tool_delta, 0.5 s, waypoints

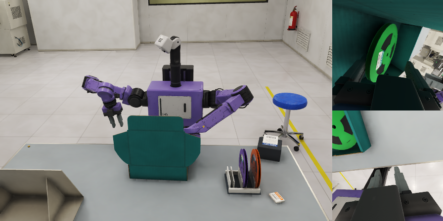R -289 762 1470, 18 98 7, -98 17 11, 34. L -53 865 1309, -76 65 10, -64 -76 7, 94. Base. Camera 1744, -1 42 91, 100 3 0

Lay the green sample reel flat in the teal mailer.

R500500500 L501458505541501499500 B500500500
